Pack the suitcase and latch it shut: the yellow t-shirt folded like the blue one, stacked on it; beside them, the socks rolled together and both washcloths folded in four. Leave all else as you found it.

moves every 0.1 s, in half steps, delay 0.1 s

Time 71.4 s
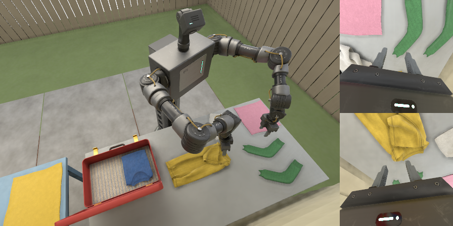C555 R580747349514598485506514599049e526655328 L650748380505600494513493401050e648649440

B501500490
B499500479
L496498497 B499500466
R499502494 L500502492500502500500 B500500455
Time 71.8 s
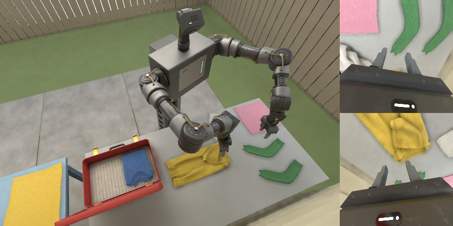C555 R575746348513598484510515598049e522655327 L646746376506600493509492401050e647649436

B500500445
R496500497 B500500438
L496498501 B500500430
B500500425
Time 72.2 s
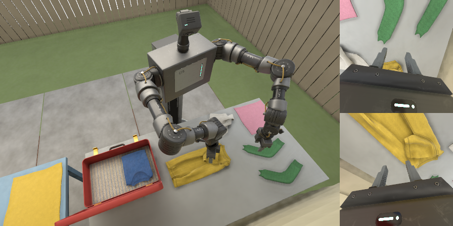C555 R555747338510598482526515596049e501655327 L630747354504600492492492401050e641649416

R498500502 B500500421
B500500419
B500500418
L498498502 B500500420
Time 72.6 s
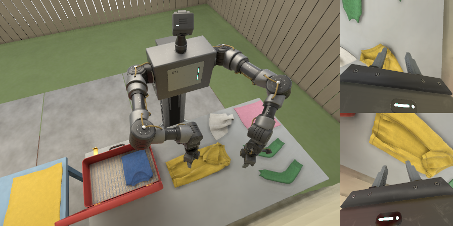C555 R521747331505598480550515586049e462655335 L597747326502600491467493406050e622649380

B500500423
L500498502 B500500427
B500500433
B500500442
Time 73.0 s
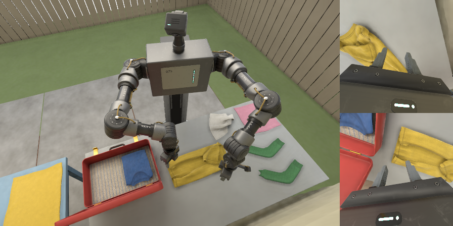C555 R492747332501598479567515573049e436655348 L566747311500600491447493415050e602649359

L504500501 B500500451
B500500461
R504498501 B500500472
R504500499 L504500501 B500500484
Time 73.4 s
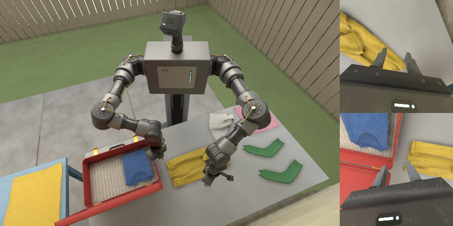C555 R478747335499598479574515565049e425655357 L549747306499600491438493422050e591649350

R504500499 L506500501
hold
hold
hold
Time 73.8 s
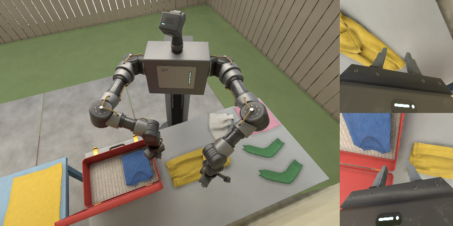C555 R476747336498598479576515564049e422655359 L547747306499600491437492423050e588649348

hold
R503500505500502498500 L492502500500504498500
R511502508499504496500e506492499 L484504501498508498500
R518504514499506494500 L471510503499514496500
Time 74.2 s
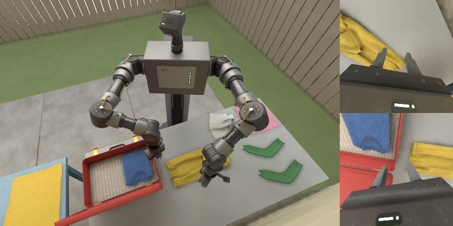C555 R476747336499598479576514563049e422655359 L546747306499600491435493424050e588649348

R521506516497508493497 L462512505497518495497
R527510521498512491500 L452516505497524493500
R529514522498512489500 L446518506497526493500
R529516520498512487500 L444522506498528491500
